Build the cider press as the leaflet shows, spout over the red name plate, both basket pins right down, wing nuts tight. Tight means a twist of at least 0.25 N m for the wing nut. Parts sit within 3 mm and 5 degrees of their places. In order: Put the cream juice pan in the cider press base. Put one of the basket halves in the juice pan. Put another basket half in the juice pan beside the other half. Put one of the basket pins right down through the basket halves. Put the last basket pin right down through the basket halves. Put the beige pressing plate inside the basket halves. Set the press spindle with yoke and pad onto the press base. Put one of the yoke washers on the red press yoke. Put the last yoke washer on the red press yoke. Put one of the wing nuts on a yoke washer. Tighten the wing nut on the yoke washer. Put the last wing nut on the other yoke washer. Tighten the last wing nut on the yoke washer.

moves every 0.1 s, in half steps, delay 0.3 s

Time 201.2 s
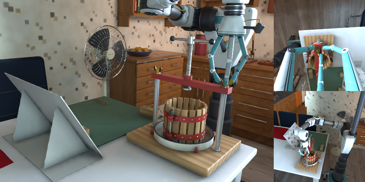C515 R575542447500600501403501475031t500476700i518511699m487515699e517477513

R512498495500426500500m474487501
R511498497500424500500m476488501
R509498500500436500500t500510497i502501500m478491500
R508498502500450500500t500507497m482493500
R507494504500456500500t500505497m484493500
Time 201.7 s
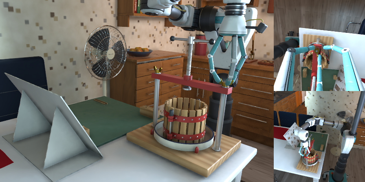C515 R575542446500600500411500454035t500477700i520512699m478511699e517477512

R505488503500464500500t500503498m487493500
R505480503500472500500t500501499m501500500
R503474502t500499500m516510500
R504472500t500497501m519511500
R504472500t500493502m515507499
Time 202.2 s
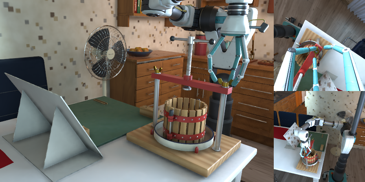C515 R577541446500600500437500422045t500482697i522513699m457501700e518478512

R503476499
Rt500495501
Rt500498501
hold
hold
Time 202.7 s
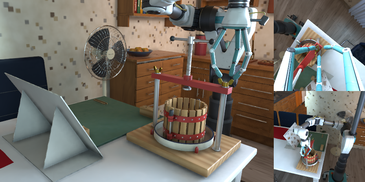C515 R577536446500600500443500418038t500476699i522513699m476513699e519475512

hold
R526496510
R551492520t500497500i503501500m498502500
R587486533t500495500i505502500m496503500
R608482540t500498500i502501500m498502500
R613478543t500494500i505503500m495503500
R605478538t500498500i502502500m498501500
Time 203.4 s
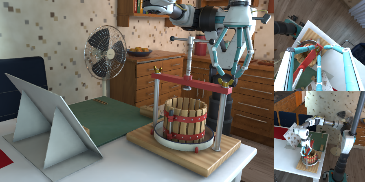C515 R580535447500600500443500418040t500473700i523513699m477513699e520474511

R591476533t500492500i507504500m493504500
R583478531t500498500i502501500m498501500
R572480527t500493500i506503500m494503500
R561484523t500490500i509505500m492505500
R540488514t500485500i513508500m487508500
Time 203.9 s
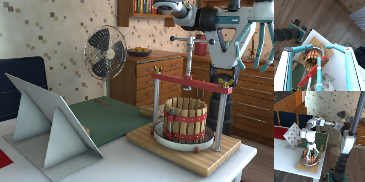C515 R601531455500600500443500418054t500466700i529517699m471517699e530471506

hold
hold
Ri502501500
hold
hold
